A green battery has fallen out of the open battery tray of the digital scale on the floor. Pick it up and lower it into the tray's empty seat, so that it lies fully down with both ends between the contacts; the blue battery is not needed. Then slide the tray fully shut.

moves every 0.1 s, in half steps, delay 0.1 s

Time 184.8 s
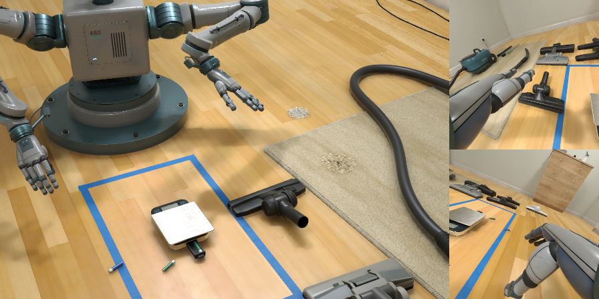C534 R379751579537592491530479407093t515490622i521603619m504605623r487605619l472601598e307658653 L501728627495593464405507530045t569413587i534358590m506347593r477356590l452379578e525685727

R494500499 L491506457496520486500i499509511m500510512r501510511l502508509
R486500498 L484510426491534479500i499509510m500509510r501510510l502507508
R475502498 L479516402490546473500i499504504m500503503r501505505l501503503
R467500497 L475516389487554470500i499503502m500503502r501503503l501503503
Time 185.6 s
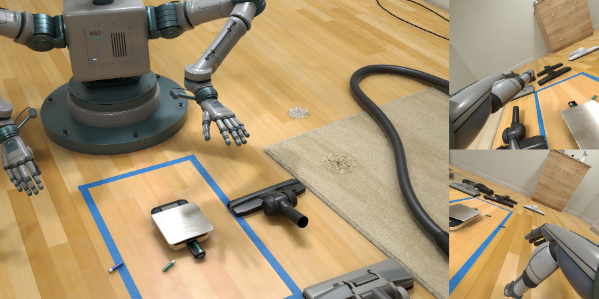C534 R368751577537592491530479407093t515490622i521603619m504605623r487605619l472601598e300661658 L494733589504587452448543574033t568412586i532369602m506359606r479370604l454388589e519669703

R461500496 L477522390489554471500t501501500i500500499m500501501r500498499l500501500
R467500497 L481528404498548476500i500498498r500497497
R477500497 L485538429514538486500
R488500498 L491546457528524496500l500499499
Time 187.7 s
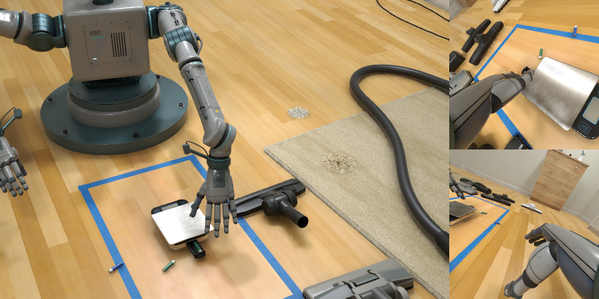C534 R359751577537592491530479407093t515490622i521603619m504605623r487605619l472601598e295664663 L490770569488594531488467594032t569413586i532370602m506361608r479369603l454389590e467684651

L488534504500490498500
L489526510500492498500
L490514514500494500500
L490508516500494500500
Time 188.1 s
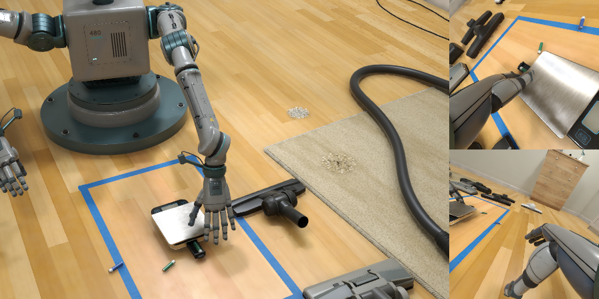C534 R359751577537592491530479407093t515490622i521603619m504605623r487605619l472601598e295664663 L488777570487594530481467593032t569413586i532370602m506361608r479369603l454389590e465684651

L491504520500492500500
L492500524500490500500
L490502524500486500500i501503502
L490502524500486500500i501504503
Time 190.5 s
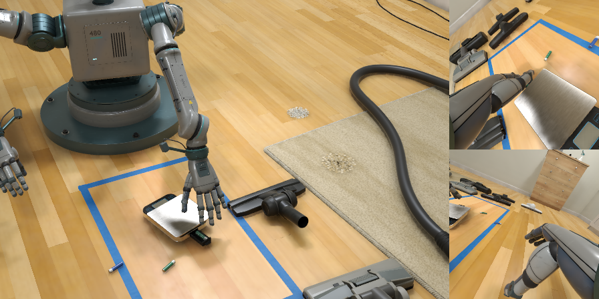C534 R359751577537592491530479407093t515490622i521603619m504605623r487605619l472601598e295664663 L477768573481597515453477585032t569413586i532371603m506361608r479369603l454389590e451667654

L432516428481496497500e476548486
L440522428481496497500e479560485
L446528427481498497500e484572488
L451532431481498497500e492584487
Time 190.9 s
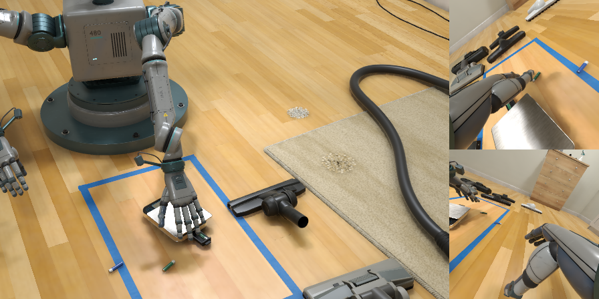C534 R359751577537592491530479407093t515490622i521603619m504605623r487605619l472601598e295664663 L461771555484599500450492586032t569413586i532370603m506361608r479369603l454389590e446681650

L461538443486498498500
L471538456490498498500
L479534471493498497500
L490524485496498499500
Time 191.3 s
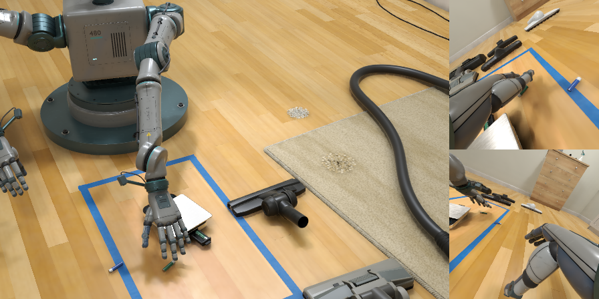C534 R359751577537592491530479407093t515490622i521603619m504605623r487605619l472601598e295664663 L453779543486599491449501586032t569413586i532370603m506361608r479369603l454389590e446701650

L497512492
L500504498498500500500
hold
hold
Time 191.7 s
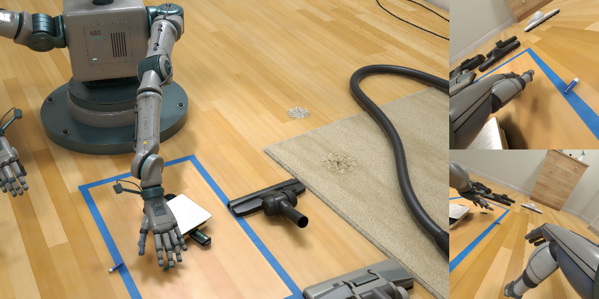C534 R359751577537592491530479407093t515490622i521603619m504605623r487605619l472601598e295664663 L452781542486598489449502586032t569413586i532370603m506361608r479369603l454389590e447704650

hold
hold
L505512503500506500500
L507522505498512498500
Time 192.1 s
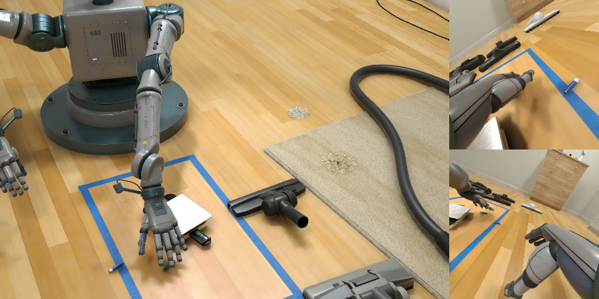C534 R359751577537592491530479407093t515490622i521603619m504605623r487605619l472601598e295664663 L452781542486598489449502586032t569413586i532370603m506361608r479369603l454389590e447704650

L509528507498514498500
L505526507500512500500
L501524508
L493514505
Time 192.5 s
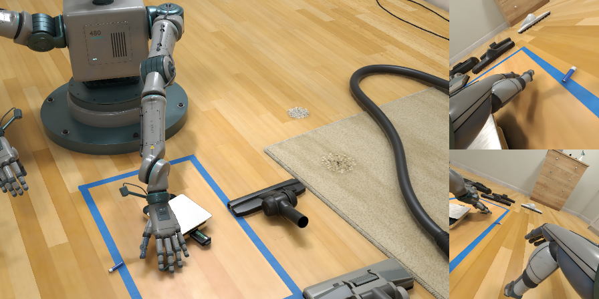C534 R359751577537592491530479407093t515490622i521603619m504605623r487605619l472601598e295664663 L454787543486598490457503590032t569413586i532370603m506361608r479369603l454389590e449706650

L486504502500494502500
L482502503502488502500
L478502503504486501500m500501501
L475500506503486504500r500501501
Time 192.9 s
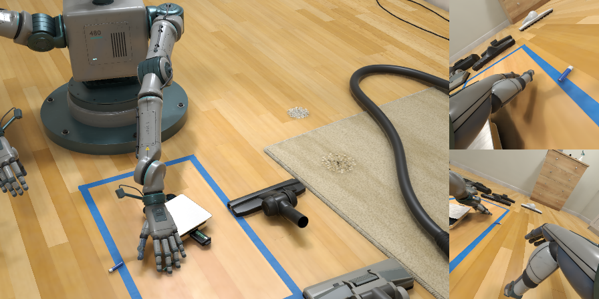C534 R359751577537592491530479407093t515490622i521603619m504605623r487605619l472601598e295664663 L451788544486598490452502588033t569413586i532370603m506360607r479368602l454389590e447707650

L475498508503486504500m500502502
L473496508505486505500m500503502r500502502
L473494510509490509500r500502502
L472490513510494513500m500503502
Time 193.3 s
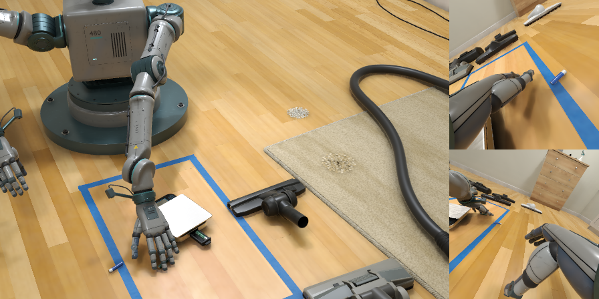C534 R359751577537592491530479407093t515490622i521603619m504605623r487605619l472601598e295664663 L444787546482598492443497582032t569413586i532370603m506360607r479368602l454389590e443706651

L474490516510496513500r500503502
L474490518510498513500r500503502
L473494520507500509500m500502502e503462495
L473496522505500505500e503460495
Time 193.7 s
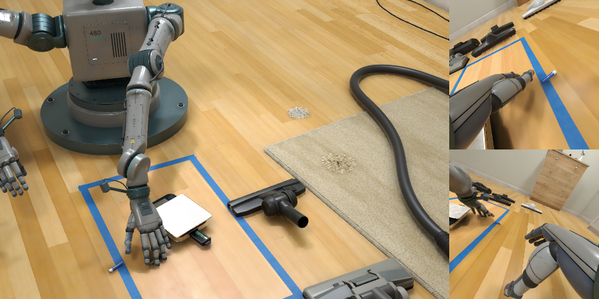C534 R359751577537592491530479407093t515490622i521603619m504605623r487605619l472601598e295664663 L439784549475597497441488580032t569413586i532370603m506361607r479369603l454389590e441698650

L471498523505502503500r500502502e500464498
L473502522503504504500m500502502e498470500
L475502524502508502500e498468502
L478502526502510502500e504468501
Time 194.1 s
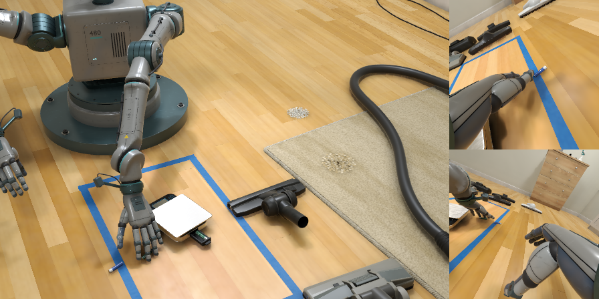C534 R359751577537592491530479407093t515490622i521603619m504605623r487605619l472601598e295664663 L433784554474596498443486581032t569413586i532370603m506360608r479369603l454389590e441692650

L483502523502512502500
L487502522500516502500
L489504522500516502500
L491502520502514502500m499502502
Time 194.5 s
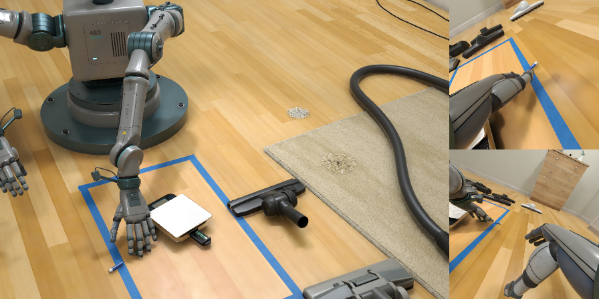C534 R359751577537592491530479407093t515490622i521603619m504605623r487605619l472601598e295664662 L430784559474597501452487587032t569413586i532370603m506361608r479369603l454389590e441686650

L494502513502510502500e520490499
L497502509502506502500
Lm500503502
hold
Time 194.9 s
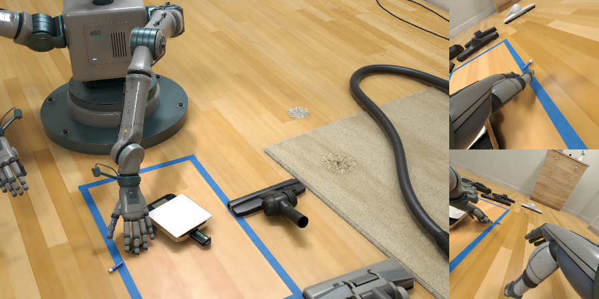C534 R359751577537592491530479407093t515490622i521603619m504605623r487605619l472601598e295664663 L429784561474597503458486590032t569413586i532370603m505360608r479369603l454389590e443682651

L500502500
hold
hold
hold
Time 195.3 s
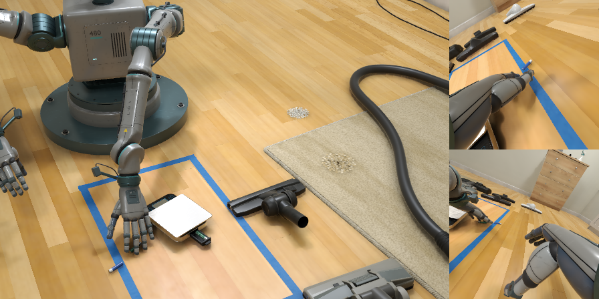C534 R359751577537592491530479407093t515490622i521603619m504605623r487605619l472601598e295664663 L429784561474596503458486590032t569413586i532370603m505361608r479369603l454389590e443682651

Lm501503502
hold
hold
Le522502499
Lm500502502e534504497
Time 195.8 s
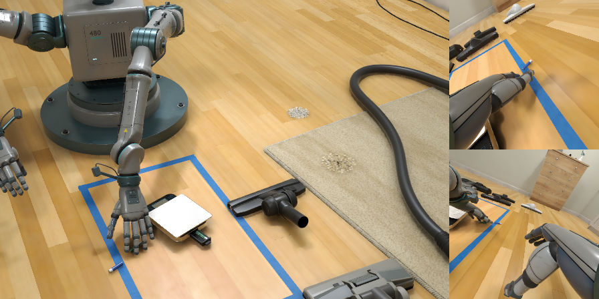C534 R359751577537592491530479407093t515490622i521603619m504605623r487605619l472601598e295664663 L429784561474596503458486590031t569413586i532370603m506362608r479369603l454389590e445682650

L498502500e534506497
L498502500502502502500e534508497
Lm500502502e538510498
Le540514498
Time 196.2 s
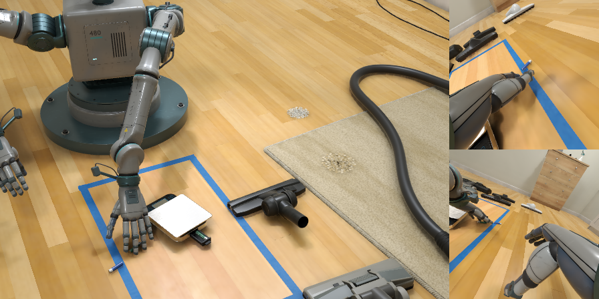C534 R359751577537592491530479407093t515490622i521603619m504605623r487605619l472601598e295664663 L429784561474596503458486590032t569413586i532370603m505361608r479369604l454389590e451684650

Lm501501501r501502501e545516501
Le545520501
L500502500e543524501
Le545532501
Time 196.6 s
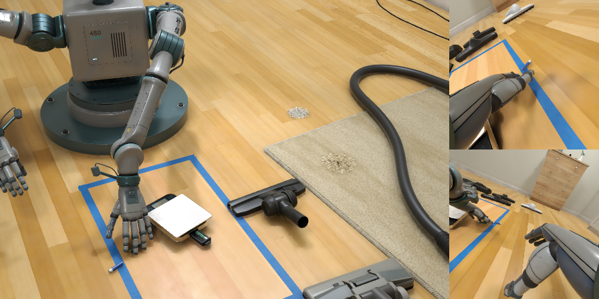C534 R359751577537592491530479407093t515490622i521603619m504605623r487605619l472601598e295664663 L428784561474596503458485590032t569413586i532370603m505361608r479370604l454389590e459687650

Lr501500501e545534505
L502502500e541536506
L498502500500496502500e527528504
L492502499500490502500e502512500
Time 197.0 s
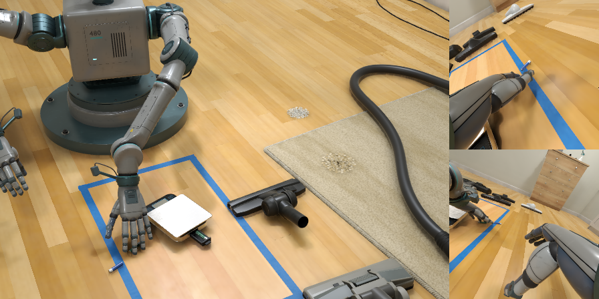C534 R359751577537592491530479407093t515490622i521603619m504605623r487605619l472601598e295664663 L428784561473596503457485589032t569413586i532370603m506361609r480370604l454389590e467694650

L482502501500486500500r499500500e483502497
L476500504500482500500e477498495
L475502510502484500500m499500500r499500500
L472502514502490500500r500500499
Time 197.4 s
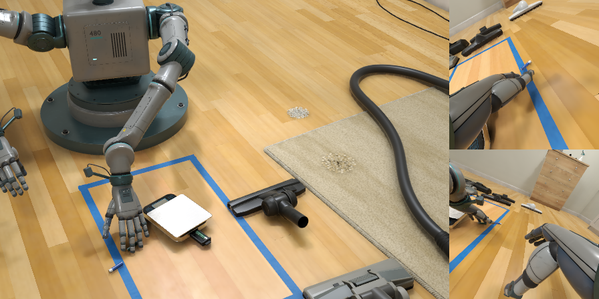C534 R359751577537592491530479407093t515490622i521603619m504605623r487605619l472601598e295664663 L423784562473596500447485583032t569413586i532370603m506361609r479369604l454389590e463693650

L471500519m499499499
L469500521500498502500
L473500520
L475500520
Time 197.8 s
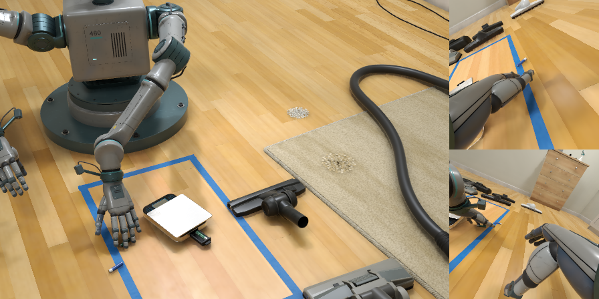C534 R359751577537592491530479407093t515490622i521603619m504605623r487605619l472601598e295664663 L418784566473596499445485582032t569413586i532370603m505360607r479369603l454389590e460691649

L476500518
L478500516
L484496513
L491490507
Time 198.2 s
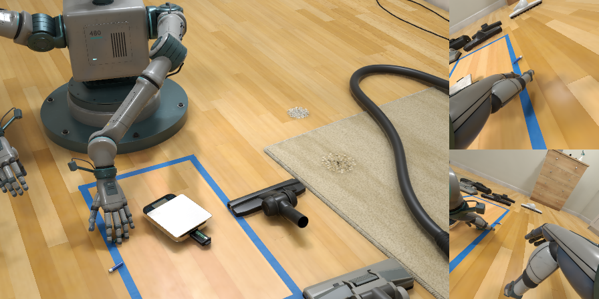C534 R359751577537592491530479407093t515490622i521603619m504605623r487605619l472601598e295664663 L413784569473596499445485582032t569413586i532370603m505360607r479369603l454389590e458689649

L500478500502498498500e504490501
L507464495501496494500e502486500
L513450490502494486500e490476502
L518436487503490477500e478472501
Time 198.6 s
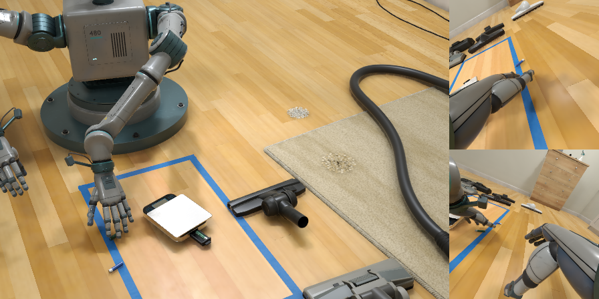C534 R359751577537592491530479407093t515490622i521603619m504605623r487605619l472601598e295664663 L414776569478598499442488580032t569413586i532370603m505360607r479369603l454389590e458685650

L516436487503488477500
L512450488501490482500
L507472493502496490500
hold
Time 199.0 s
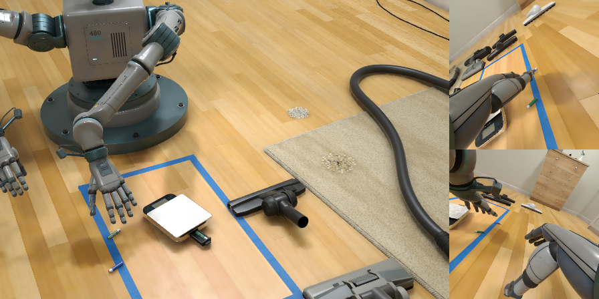C534 R359751577537592491530479407093t515490622i521603619m504605623r487605619l472601598e295664663 L417765567491600500435494576032t569413586i532370603m505360608r479369603l454389590e453680650

hold
hold
Lt501502502i499501501m500502501
Lt506521514i495507506m499519511r500507505l500501500
Lt495553531i489516512m499557516r503534516l504517510
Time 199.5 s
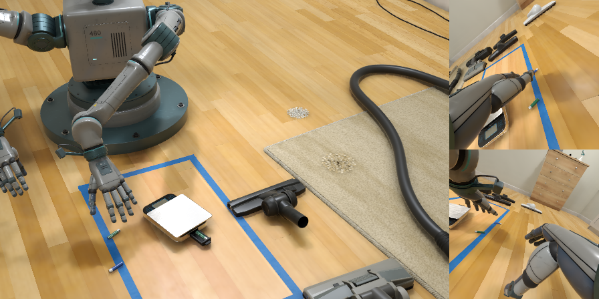C534 R359751577537592491530479407093t515490622i521603619m504605623r487605619l472601598e295664663 L417765567491600500435494576034t571418591i530372604m505366611r479371604l454389590e453680650

Lt464578534i488522513m500584495r509579502l515549511
Lt444574521i490519510m502577473r510583478l524568492
Lt455547506i494512505r508559465l521558472
Lt478523497
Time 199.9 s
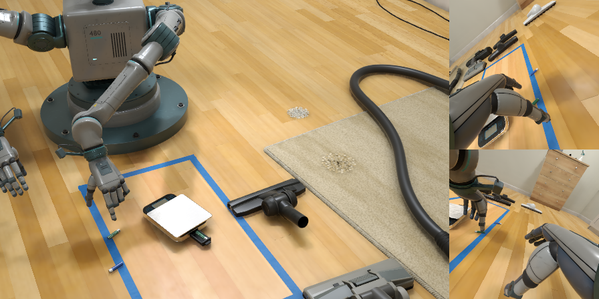C534 R359751577537592491530479407093t515490622i521603619m504605623r487605619l472601598e295664663 L417765567491600500435494576057t531496626i518394618m505453603r489454601l468453595e453680650

Lt492509497m501506492l507506486
Lt495504498m500504493r501503492l502502494
L507512495499498496500t496490499i499510503m500503494
L518538487500496490500i499511503
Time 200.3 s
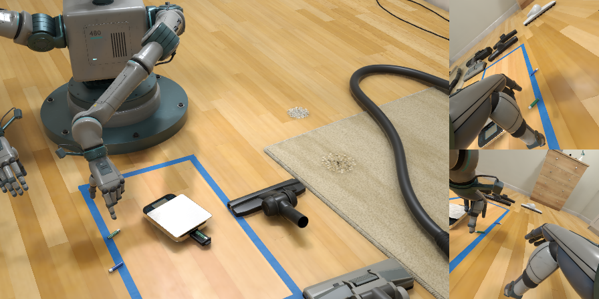C534 R359751577537592491530479407093t515490622i521603619m504605623r487605619l472601598e295664663 L418766566492600500435495576060t516507622i515399619m506464588r491468580l482467572e452681650

L522556484500496488500t500490499i500510502
L522560486500498490500t500492496i500509496
L517548489t500489488i501513484
L507534495499500496500t500490487i501512484
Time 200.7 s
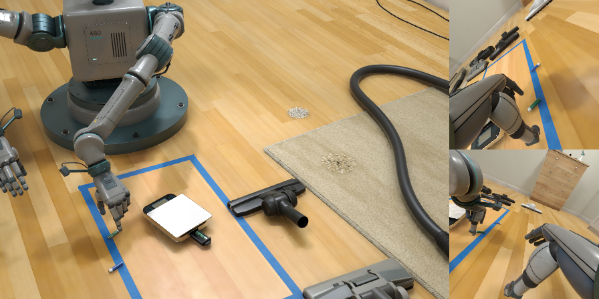C534 R359751577537592491530479407093t515490622i521603619m504605623r487605619l472601598e295664663 L422778563499600501433499574037t515492618i515415617m506464587r492468579l482467571e448692649

L502516498t501490489i502510489
L500506500t502488492i502510496
Lt501489495i501510499
L500500500t501490497i500506499
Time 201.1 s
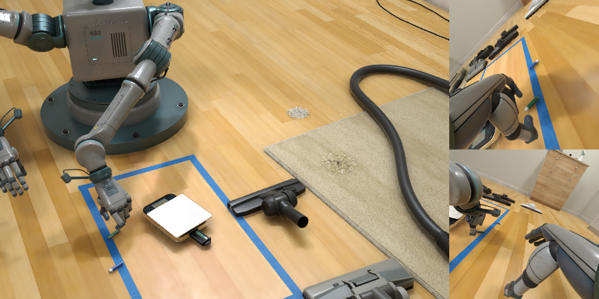C534 R359751577537592491530479407093t515490622i521603619m504605623r487605619l472601598e295664663 L423780563500600500433500574016t517478605i517429605m506464587r492468579l482467571e447693649

Lt500496499i500504500
Lt500497500
Lt500499500i500501500
Lt500499499i501504498m500500499r500501498l500500499
Lt501500500i500500499m500499500r500500499l500501500
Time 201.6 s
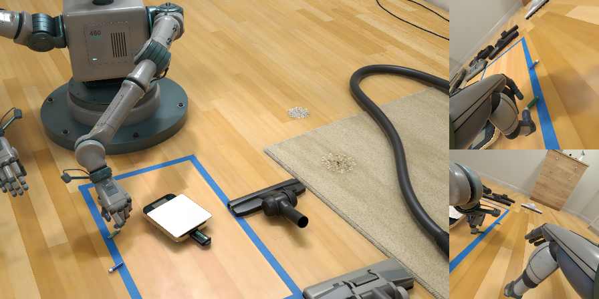C534 R359751577537592491530479407093t515490622i521603619m504605623r487605619l472601598e295664663 L423780563500600500433500574008t517472604i518433605m506464587r492468579l482467571e447693649

L503506495i500499500
L508514485l500500501
L509524482
L508530487
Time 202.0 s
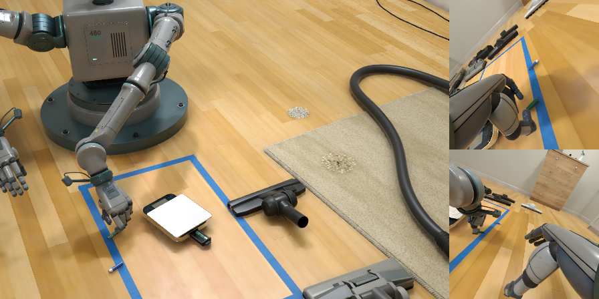C534 R359751577537592491530479407093t515490622i521603619m504605623r487605619l472601598e295664663 L424783561500600500433500574009t518472604i518432605m506463587r492468579l482468571e445698650

L505530491
L501524496
L500514500
L500506500
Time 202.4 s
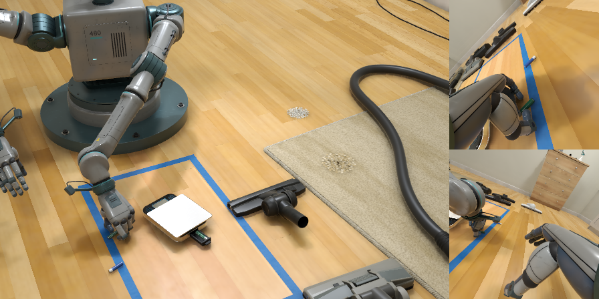C534 R359751577537592491530479407093t515490622i521603619m504605623r487605619l472601598e295664663 L425788560500600500433500574009t518472604i518432605m506463587r492468579l482468571e443704650

L500506500
L498504502500500502500
hold
Li499499502
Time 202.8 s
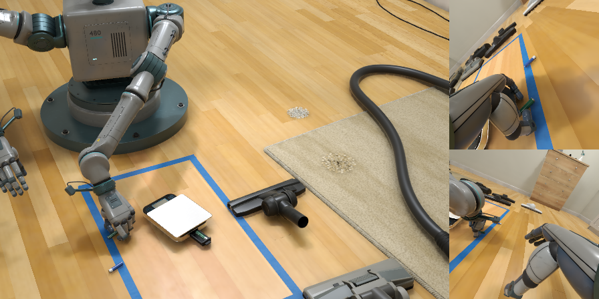C534 R359751577537592491530479407093t515490622i521603619m504605623r487605619l472601598e295664663 L425788560500600500433500574009t518472604i518432604m506463587r492468579l482468571e443704650

hold
hold
Lt499500500
hold
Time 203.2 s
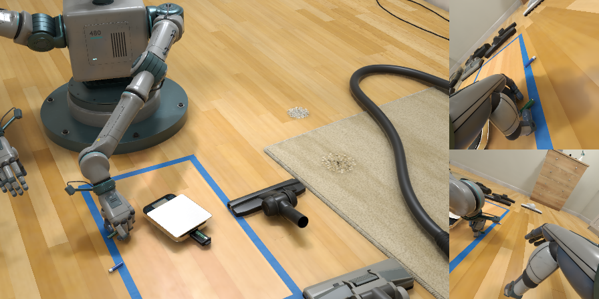C534 R359751577537592491530479407093t515490622i521603619m504605623r487605619l472601598e295664663 L425788559500600500433500574009t518472604i518433605m506463587r492468579l482468571e443703650

hold
hold
Lt500499500i500500501
L495504505t500497499i500503499m500501498r500501498l501500498
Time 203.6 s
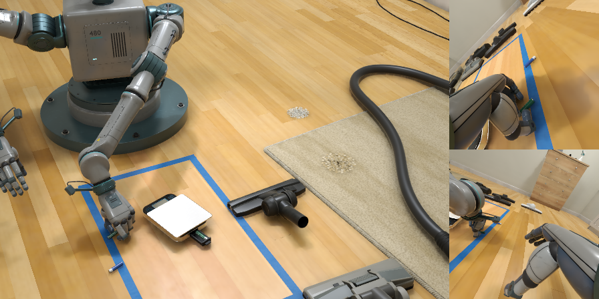C534 R359751577537592491530479407093t515490622i521603619m504605623r487605619l472601598e295664663 L425788559500600500433500574009t517472604i518433605m506463587r492468579l482468571e443703650

L493504509t501496499i501504499m500502496r500501496l502501496
Li501504498m500502496r500501496
Lt500497499i500503499m500502496r500501496l501501496
Li500503499m500502496r500501496l501501496
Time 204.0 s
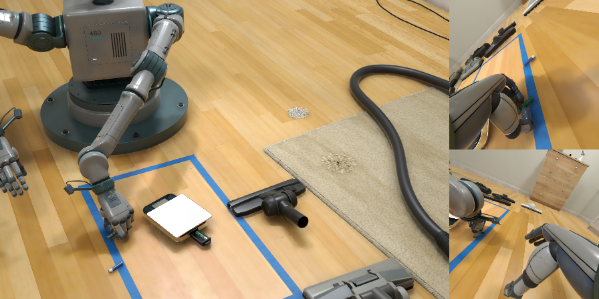C534 R359751577537592491530479407093t515490622i521603619m504605623r487605619l472601598e295664663 L424788561500600500433500575003t518469603i518436604m506465583r492469575l483469567e443703650

Lt500498500m500501496r500501496l501501496
Lt500498500i500502500m500501496r500501496l501500496
Lt500497500i500502500m500501496r500501496
Lt500497499i500503500m500501496r500501496l501500498
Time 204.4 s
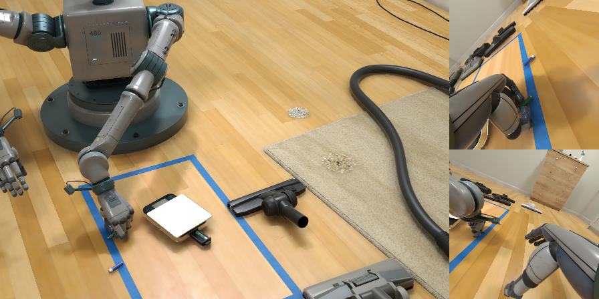C534 R359751577537592491530479407093t515490622i521603619m504605623r487605619l472601598e295664663 L424789561500600500433500574000t518465603i519439603m507467577r492471570l483470561e443703650

Lt500497499m500501496r500501496l500500498
Li500503499m500500497r500500496
Lt500497500
Li500503499
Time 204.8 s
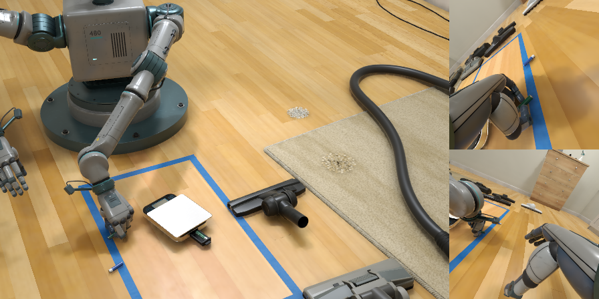C534 R359751577537592491530479407093t515490622i521603619m504605623r487605619l472601598e295664663 L424789561500600500433500574000t518463603i519441603m507468573r492471567l483470559e443703650

L500502500m500500499r500499498
Lt501497499i501503499
hold
L500504500r499500498
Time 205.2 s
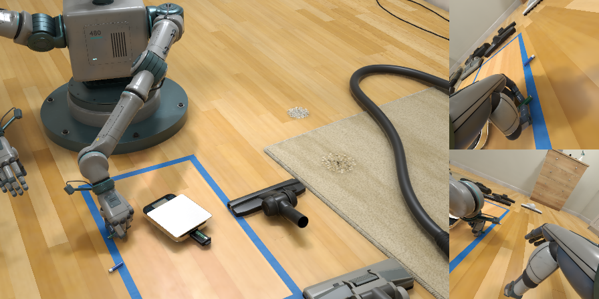C534 R359751577537592491530479407093t515490622i521603619m504605623r487605619l472601598e295664663 L424788561500600500433500574000t518463603i519441603m507468573r492470566l483470559e443703650

Lt500497499i500503499
hold
hold
hold
L500496502
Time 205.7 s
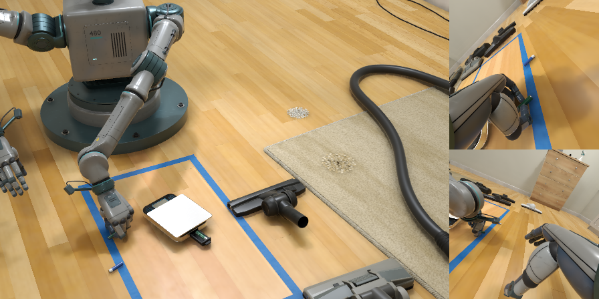C534 R359751577537592491530479407093t515490622i521603619m504605623r487605619l472601598e295664663 L424789560500600500433500574000t518462603i519442603m507468572r492471566l482470559e443703650

L500490502
L502480500t501496499i501504499
L504468497
L506458499t500496498
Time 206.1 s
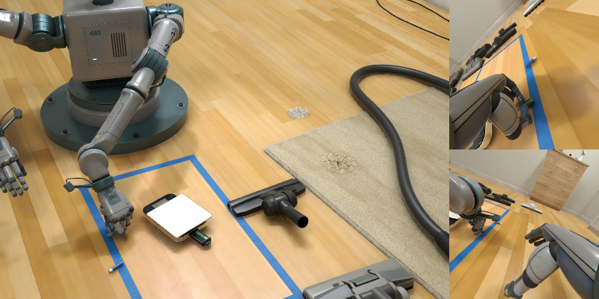C534 R359751577537592491530479407093t515490622i521603619m504605623r487605619l472601598e295664663 L424784561500600500433500574000t518462604i519443604m507468572r492471566l482470559e445698650

L510452498500502498500t500495498i500503498
L517452495502508498500
L525458494503516495500
L539468492503528491500
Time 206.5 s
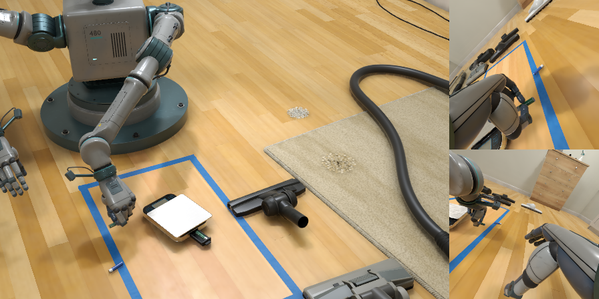C534 R359751577537592491530479407093t515490622i521603619m504605623r487605619l472601598e295664663 L428774560502600501438501578000t518461604i519443604m507468572r492471566l482470559e450689649

L553478490504538487500e553474502
L561488489506546487500e561482505
L563492488506550485500e562488507
L565492490506550485500
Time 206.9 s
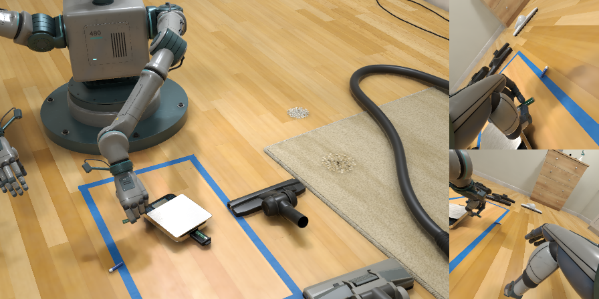C534 R359751577537592491530479407093t515490622i521603619m504605623r487605619l472601598e295664663 L439771558511599502463502593000t518461604i519443603m507468572r492471566l482470559e459685650

L565492490504552485500
L567494488502552486500
L567496488502552488500
L565498490500552490500
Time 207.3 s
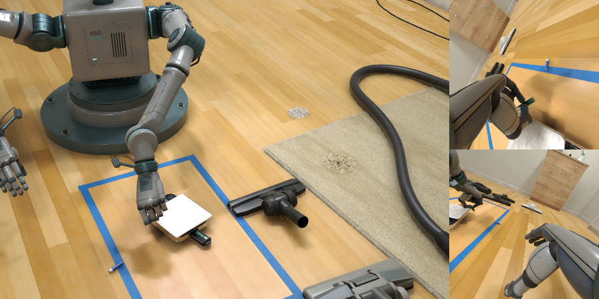C534 R359751577537592491530479407093t515490622i521603619m504605623r487605619l472601598e295664663 L454769555523597499501501600000t518461604i519443603m507468572r492471566l482470559e471683652

L567500490499554492500
L567500490497554492500
L567500490495552493500e565560526
L567500490495548495500t501495496i501503499
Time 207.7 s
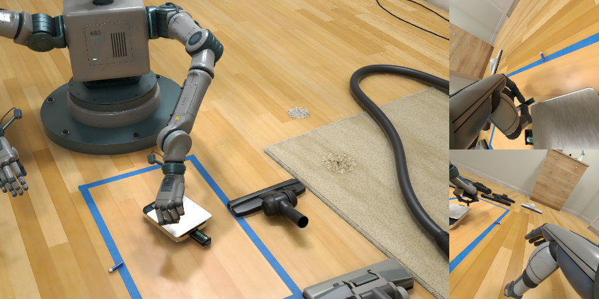C534 R359751577537592491530479407093t515490622i521603619m504605623r487605619l472601598e295664663 L470769552527595486545500589000t518461604i519443603m507468572r492471566l482470559e488692658

L569504491497544494500
L557504491497536494500
L547506493497526496500
L532506495498514498500
